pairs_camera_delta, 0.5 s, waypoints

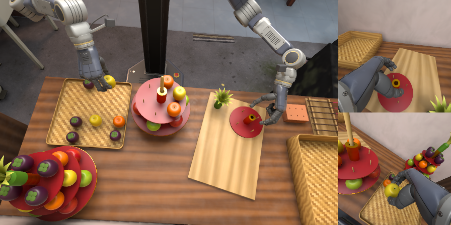R -227 -117 686, 15 35 92, 8 93 -36, 37, tips 15 20 124, 23 72 125, 6 72 125, -10 42 56, -22 41 51. L 366 5 768, -61 50 61, -38 -87 33, 65, tips 15 -7 125, 24 -87 125, 7 -86 126, -10 -40 66, -22 -39 60. Base. Camera 809, 6 -37 -93

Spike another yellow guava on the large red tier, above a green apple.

R: position x=+121 y=-9 z=-26 rotation rx=-0.1 ry=+2.6 rz=+5.6 grip=-15 thumb thumb_x=+2 thumb_y=+24 thumb_z=-6 index index_x=-1 index_y=-13 index_z=-3 middle middle_x=+0 middle_y=-11 middle_z=-3 ring ring_x=+0 ring_y=+0 ring_z=+0 little little_x=+0 little_y=+0 little_z=+0 | L: position x=+0 y=+0 z=+0 rotation rx=+0.0 ry=-0.1 rz=+0.0 grip=+1 thumb thumb_x=+0 thumb_y=+0 thumb_z=+0 index index_x=+0 index_y=+0 index_z=+0 middle middle_x=+0 middle_y=+0 middle_z=+0 ring ring_x=+0 ring_y=+0 ring_z=+0 little little_x=+0 little_y=+0 little_z=-1 | base forward=+0 left=+0 turn_left=+0.0
